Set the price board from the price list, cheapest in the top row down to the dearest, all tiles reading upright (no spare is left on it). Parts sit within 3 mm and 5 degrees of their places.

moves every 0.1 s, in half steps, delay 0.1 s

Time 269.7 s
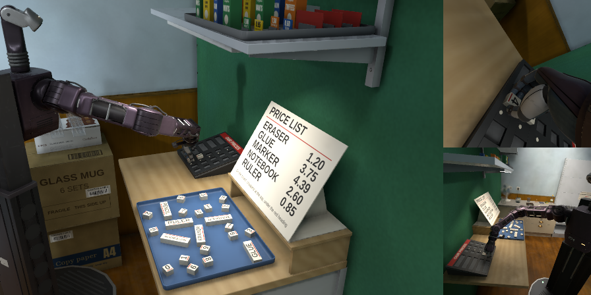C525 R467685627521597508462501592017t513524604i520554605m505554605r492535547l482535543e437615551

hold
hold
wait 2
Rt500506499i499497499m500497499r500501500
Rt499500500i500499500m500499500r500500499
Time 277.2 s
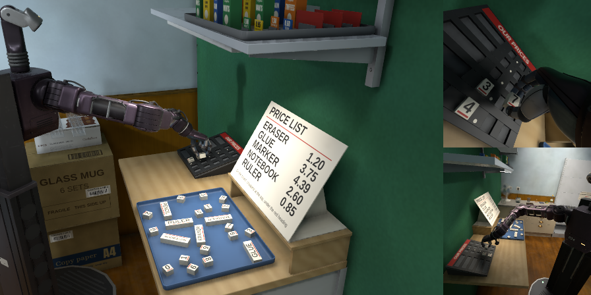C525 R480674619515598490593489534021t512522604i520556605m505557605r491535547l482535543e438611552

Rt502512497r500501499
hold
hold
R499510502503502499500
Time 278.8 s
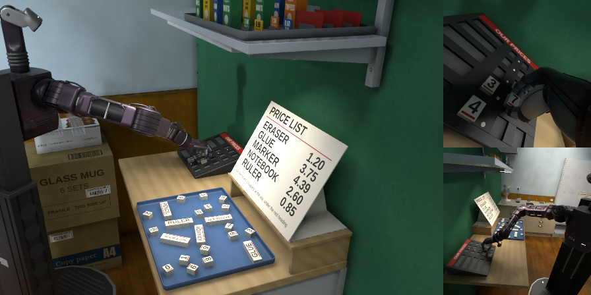C525 R481682619523597509591475532021t513522604i520556605m505556605r491536547l482535543e437614548

hold
hold
Rt502509498i500495498m499495498
Rt500503500i500498500m500498500
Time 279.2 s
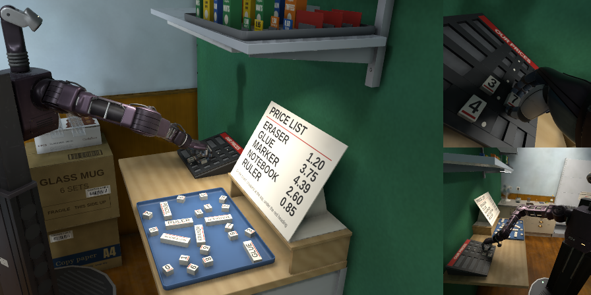C525 R481682619523597510591475532022t513522604i520556605m505556605r491536547l482535543e437614548

Rt500499500i500501500m500501500
Rt500497500i500503500m500503500
Rt500496500i500503500m500503500
Rt500497500m500502500
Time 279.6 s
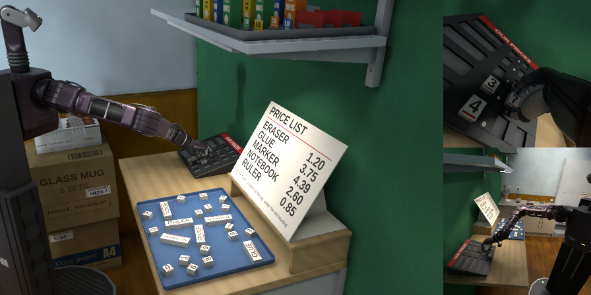C525 R481682619523597510591475532026t513520604i520559605m505559605r491536547l482535543e437614548

hold
Rt500498500m500501500
R497496501t500498500
R494480500
R489460494t500499500i500501500m500501500r500499501l500500501
R484436479r500497503
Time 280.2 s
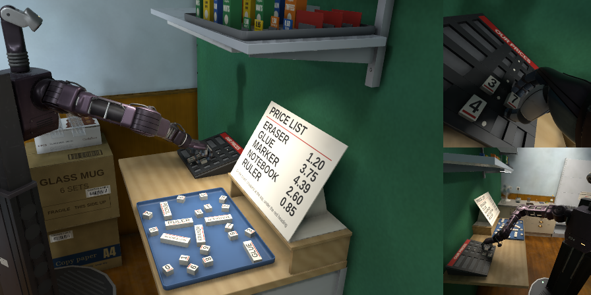C525 R481681619523597510591475532030t513518604i520560606m505560605r491536547l482535543e437613547

R481424459r500500504l500498504
R480426424r500499503l500499503
R481436392r500500506l501499505
R479458370500500500500r500499504l501499503
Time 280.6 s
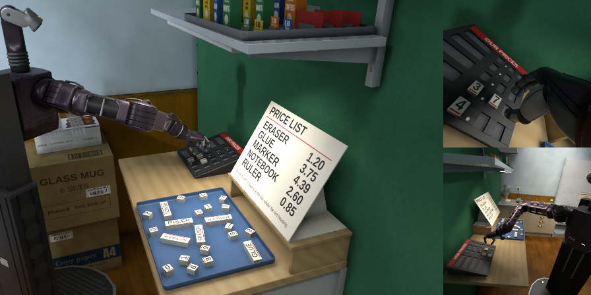C525 R478668611524597510591474532031t512517604i520561606m505561605r492535550l481534546e435604537

R475478364r500500503l501499503e439424406
R471496361500504500500r500500502
R468508364500514500500l500500501
R467518366501540503500
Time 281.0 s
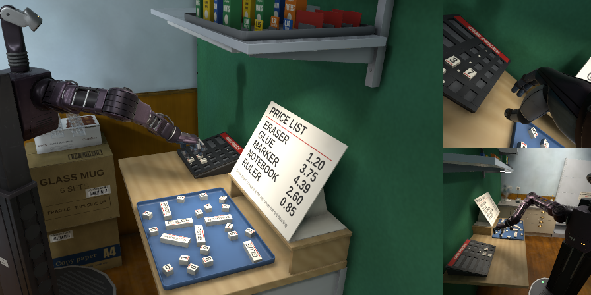C525 R473662585524596510591474531031t512517604i520561606m505561605r492534555l482533549e423589519

R467522372502568507500
R468524377503586510500
R468526381503592510500
R473524385505594510500
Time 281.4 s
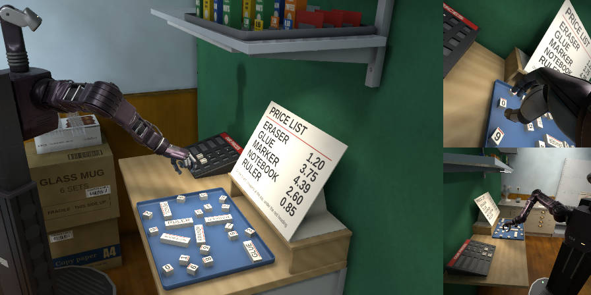C525 R467666558523597503597477494031t512517604i520561606m505561605r492534556l482533550e415584511

R478522389507594509500
R480522390509596510500
R484520391511594511500
R488518391513594511500
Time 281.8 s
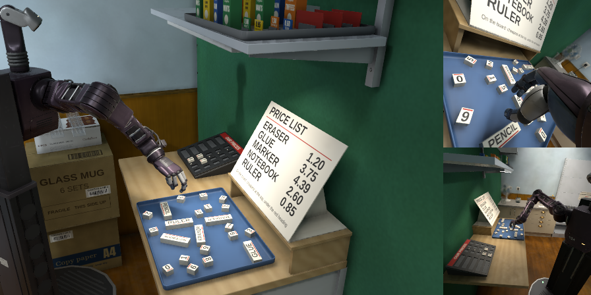C525 R462671535516599496575485436031t512517604i520561606m505561605r492534556l482533550e414584509

R494516386513594511500e498496499
R504512382511594511500
R516508380509592510500
R522516391507582509500
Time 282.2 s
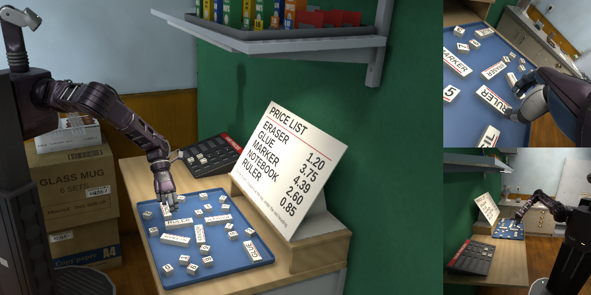C525 R460674512507600497523496403031t512517604i520561606m505561605r492534556l482533550e412584509

R521528410505566508500
R518534442502544505500
R510534474501524503500
R503522493499510502500
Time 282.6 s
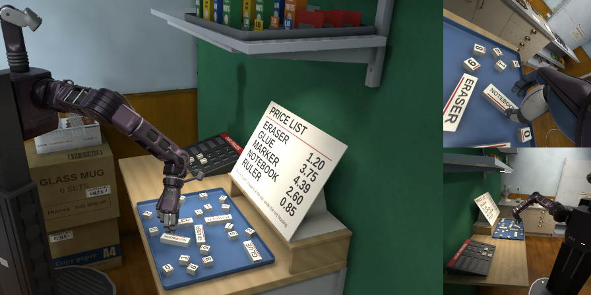C525 R464680493500600501475501403031t512517604i520561606m505561605r492534556l482533550e419592513

hold
R499498502498500499500
hold
hold
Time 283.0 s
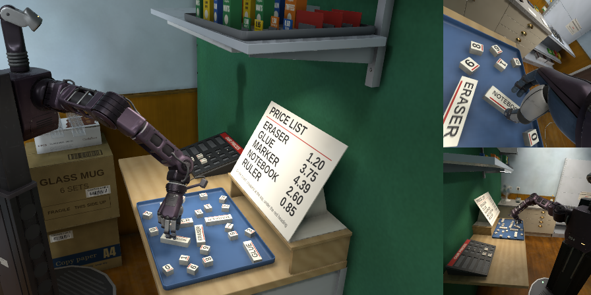C525 R464682493500600501472500404031t512517604i520561606m505561605r492534556l482533550e420593514

R497512501
R497524501
R497530503
R499526504t500504501i500494500m500495500
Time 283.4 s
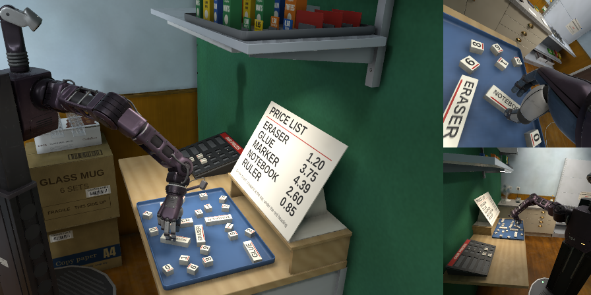C525 R464685492500600500472500404031t512517604i520561606m505561605r492534556l482533550e421594515

R499516504
R499506502t500504500i500494500m500495500
R497502503t500501500i500494500m500495500
Ri500499500m500495500
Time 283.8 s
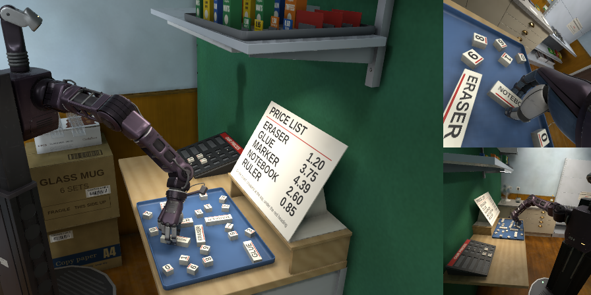C525 R464688493500600500472500404024t513520605i520556606m505557605r492534556l482533550e423596517

R499500504t500505499i499497499m500499499
Rt501511497i499496498m500498498r500500498l500500499
Rt501516496i499493498m500496498l501500498
R499488502i499492498m500494498r500500497
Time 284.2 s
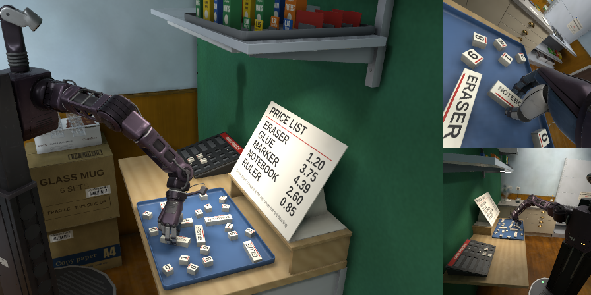C525 R464689493500600500473500404022t513521604i520555606m505556605r492534555l482533549e423596517

R497470501l501500498
R497450514500492500500r500500498l500500498e474476473
R500434534498478499500r500500498l500500498
R507438571498460499500e482458487
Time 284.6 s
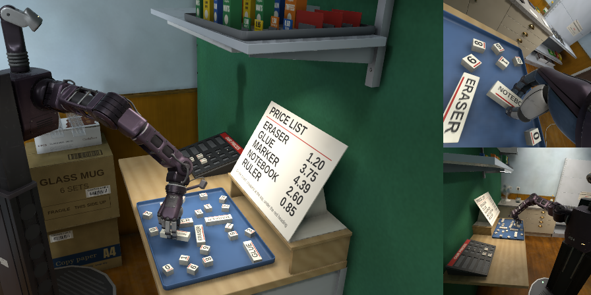C525 R464680495500600500478500402021t512521604i520555606m506556605r492533552l482533546e418591513

R510458609496444500500r500500498l500501498e504458512
R511480639495432502500e519478524
R512492650496424500500r500500498l500501498e521490525
R512494648497420501500e527498531
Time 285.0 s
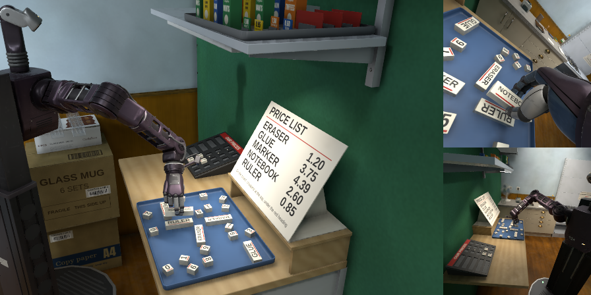C525 R467675519500600497522497402021t512521604i520555606m506556605r492533550l482534544e420585516

R510496647497416501500e525506529
R510496649496414499500r500501499l500501499
R510494649497412497500
R510494647497412497500
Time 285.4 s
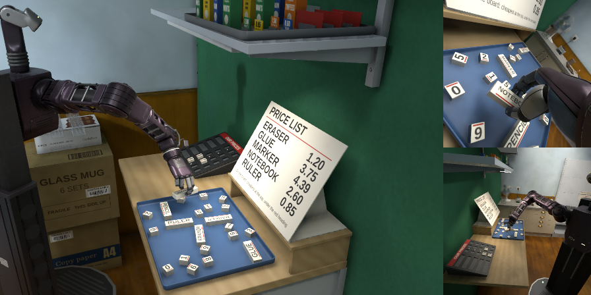C525 R469674548503600495571494430021t512521604i520555606m506556605r492534548l482535543e425588521

R510496647497412497500
R510496647497414497500t502514497r500501499
R509494647497416497500
R509492647497420497500
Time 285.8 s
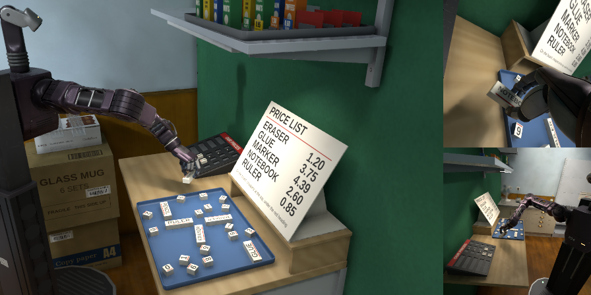C525 R472673576507600495598492482021t512521605i520555606m506556605r492535547l482535543e430595527

R509490647500424496500
R509488645500432496500
R509486647501444496500
R509484647501460498500
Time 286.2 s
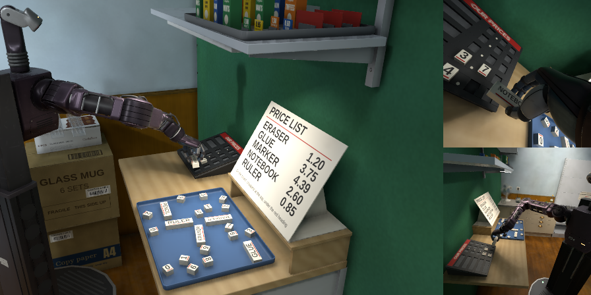C525 R474671605511599498596490527021t513521605i520555606m506556605r492535547l482535543e434604537

R506482648e525554597
R505480645e522546617
R506480648
R505490639500500500500
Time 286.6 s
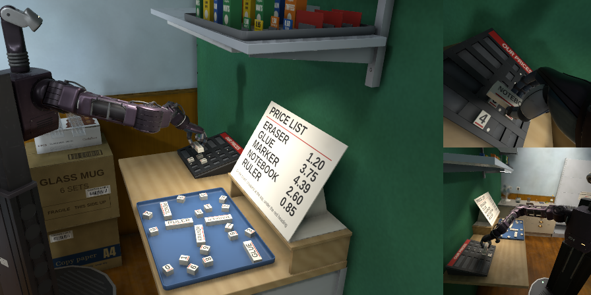C525 R475668630511599499593490536021t513521605i520555606m506556605r492535547l482535543e438612552

R507502618
R507514588
R507524554
R507524526
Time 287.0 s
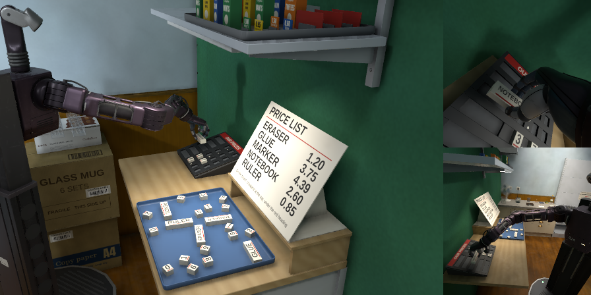C525 R477669651511599499593490536021t513521605i520555606m506556605r492535547l482535543e438619575

R503514508
hold
hold
R499510497504500501500
R501522498506500502500
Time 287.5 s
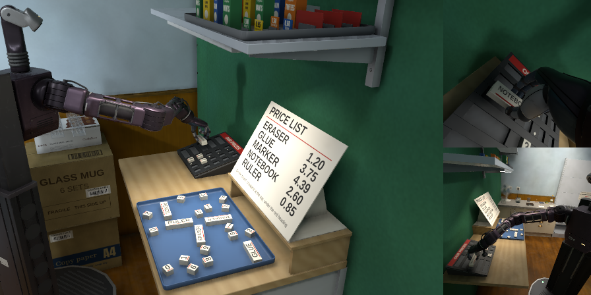C525 R477672654511599499593490536021t513521605i520555606m506556605r492535547l482535543e436621579

R503524499
R502518501502500501500
R500514500
R499510502
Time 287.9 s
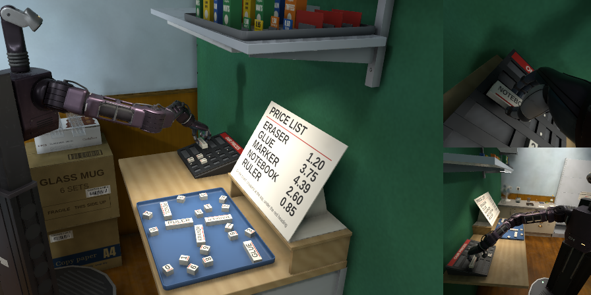C525 R478676654510599502593490536021t513521605i520555606m506556605r492535547l482535543e436622579

R499506504
R495504507502500501500
R496502505506500502500
R498500499507498503500
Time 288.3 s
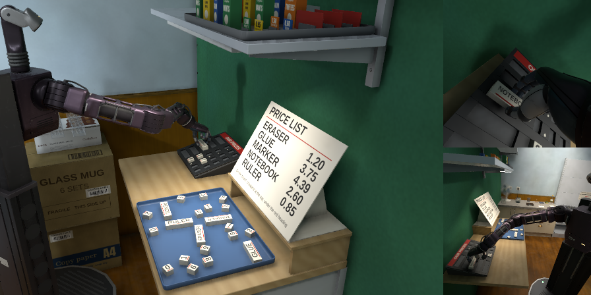C525 R478678654510600502593490536021t513521605i520555606m506556605r492535547l482535543e435623580

R503498499506498500500
R503500499505500498500
R501502498508500486500
R493504495509500476500
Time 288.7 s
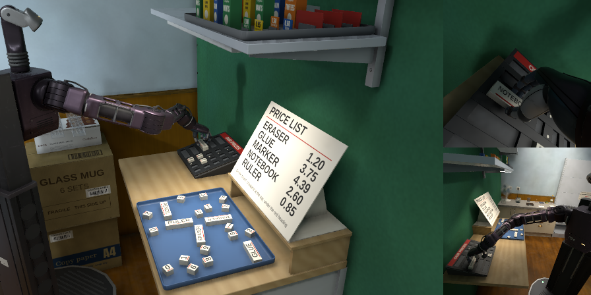C525 R479678655509599506593489536021t513521605i520555606m506555605r492535547l482535543e435624578

R493504497508500479500
R494502498504500491500
hold
hold
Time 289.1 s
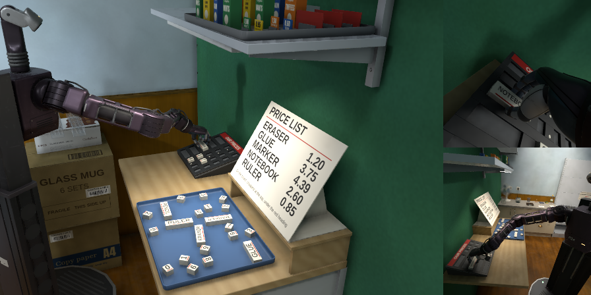C525 R479679654520597511591477535021t513521605i520555606m506555605r492535547l482535543e435626576

hold
Rt501507498i500496499m499497499
R497500501t500499500i500499500m500499500
Rt500498500i500502500m500502500
Rt500496500i500504500m500504500
Rt500496500i500505500m500505500
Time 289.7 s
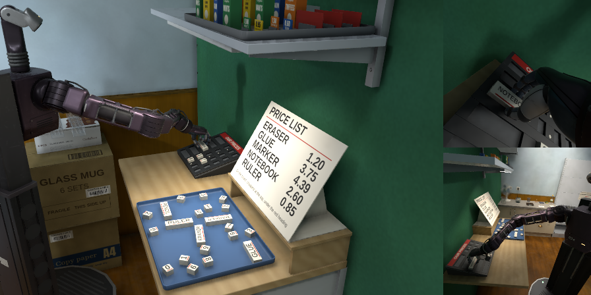C525 R479679654521597511591477535024t513519605i520556606m506556605r492535547l482535543e435626576

R498498499
Rt500499500i500503500m500503500
hold
R496488499
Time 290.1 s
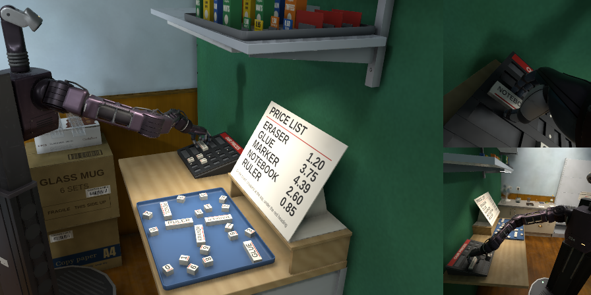C525 R479679654521597511591477535032t513516605i520561606m506561605r492535547l482535543e435626576

R491470496e507482492
R489448485498500499500r500500501l500499502e513470477
R487428465496500500500t500501500m500499500r500499505l500499503e516462459
R493418435493500502500l501498503e518452436
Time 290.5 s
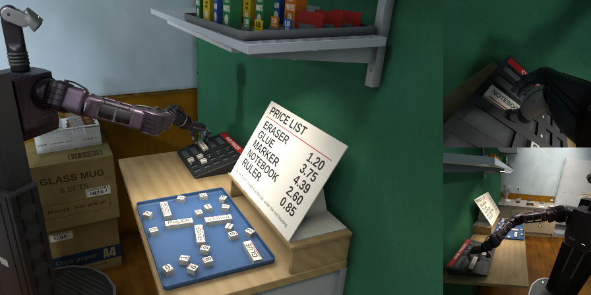C525 R477673653521597510591477535033t513516605i520561606m505561605r492535548l482534544e436623574

R499414408491500501500t500501500l501499504
R503420386491500501500t500501500
R503428375493500502500r500500502l500500503
R501444368495500502500
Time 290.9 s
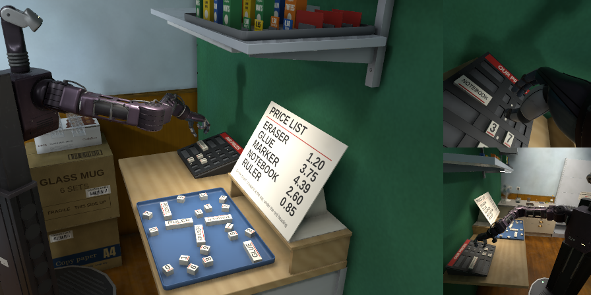C525 R478655631520598505591479536031t513517605i520561606m505561605r492534553l482533548e439610552

R501464361495500502500
R498484358r500500502l500500501
R497502356
R496518357
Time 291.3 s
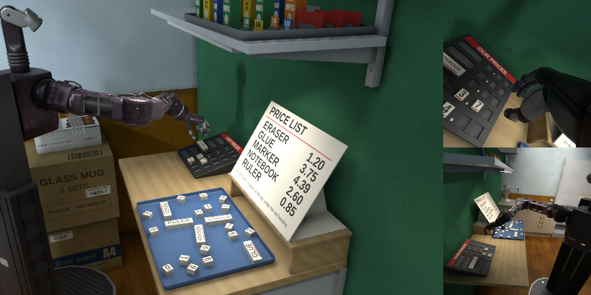C525 R478651607520598503591480537031t513517605i520561606m505561605r492534555l482533550e434600534

R496530359500502500500e438436416
R497536362499518502500e443454431
R499538367500544504500
R502538377500570506500
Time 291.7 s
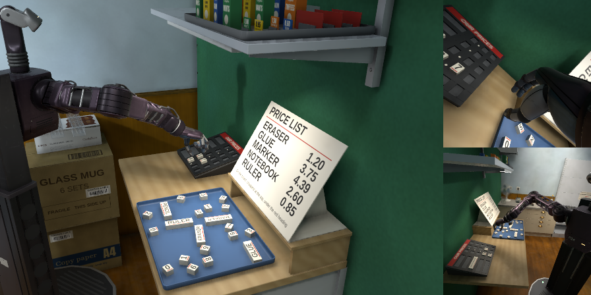C525 R477657579520598502594481530031t513517605i520561606m505561605r492534555l482533550e422588517

R505538384499586508500
R506536395501594509500
R509534398503596510500
R510536399507596511500
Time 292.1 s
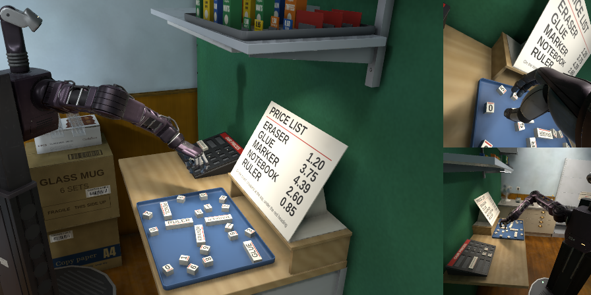C525 R478665553511599494593487466031t513517605i520561606m505561605r492534555l482533550e420588515

R512542400509596510500
R510550405510592508500
R508556422510580508500
R505556442509562505500
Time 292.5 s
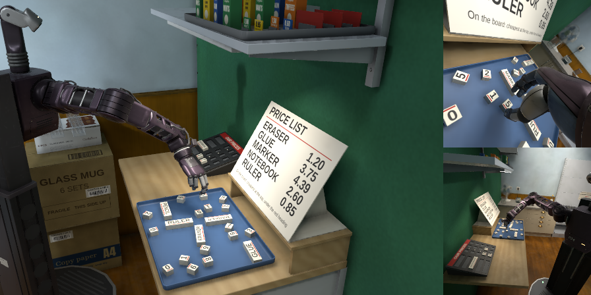C525 R480673536503600496562495422031t513517605i520561606m505561605r492534555l482533550e422590517

R502550467505538504500
R501534487502518501500
R499514497
R499502502500502500500
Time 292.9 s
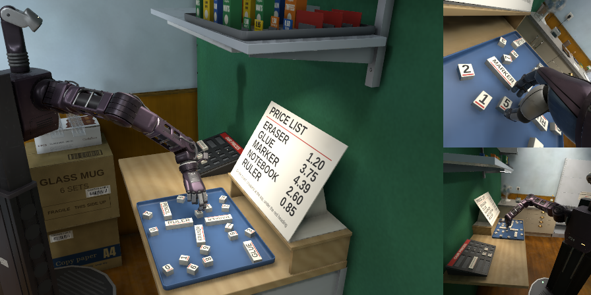C525 R481682529500600500542500409031t513517605i520561606m505561605r492534555l482533550e426595522

hold
hold
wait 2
R497500503
R499500504
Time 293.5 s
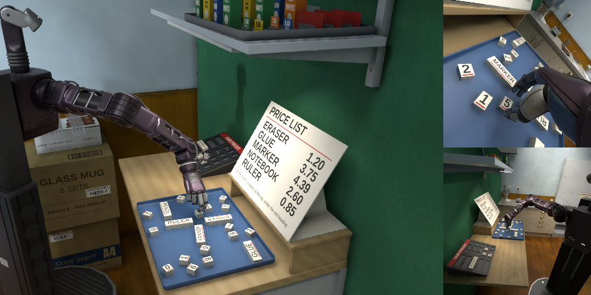C525 R481682529500600500541500409031t513517605i520561606m505561605r492534555l482533550e427595522

hold
hold
hold
R497512501
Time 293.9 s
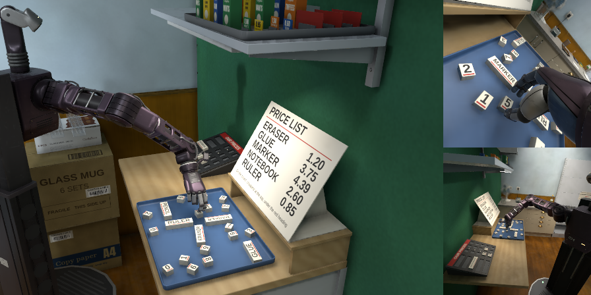C525 R481682530500600500541500409031t513517605i520561606m505561605r492534555l482533550e427595522

R497524501
R497530501
R497526501t500506500i500493500m500495500
R497518501
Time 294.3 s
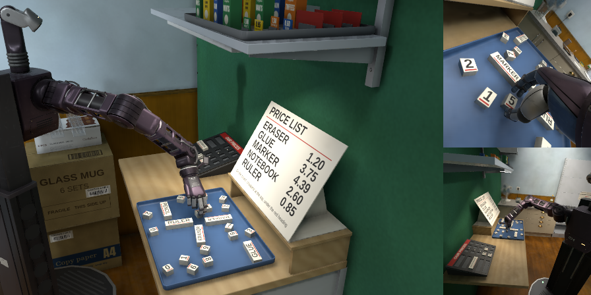C525 R481687530500600500541500409029t513518605i520560606m505560605r492534555l482533550e428597525

Rt500506500i500493500m500495500
R499502502t500502499i499497499m500499500
Rt500507498i499495498m500498499r500500499l500500499
Rt501512497i499493498m500496498r500500497l500500498
